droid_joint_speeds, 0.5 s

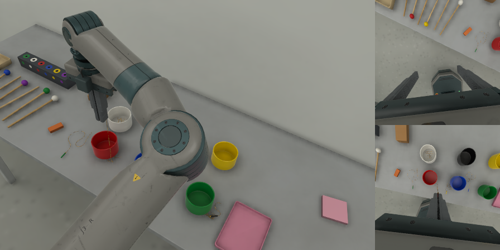R joints 123 46 -110 88 112 -95 68, 627 -343 1035, 0 1 -100, -48 -88 0, 3. L joints 113 20 -94 81 -70 97 -119, 644 80 1038, 0 0 -100, 0 -100 0, 128. Torso joints 573. Camera 54 -502 1630, 67 -10 -74, -7 -100 7

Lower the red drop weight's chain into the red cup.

[0.09, -0.11, 0.06, -0.24, 0.07, -0.19, -0.09, 1.00, 0.00, 0.00, 0.00, 0.00, 0.00, 0.00, 0.00, 0.00, -0.001]
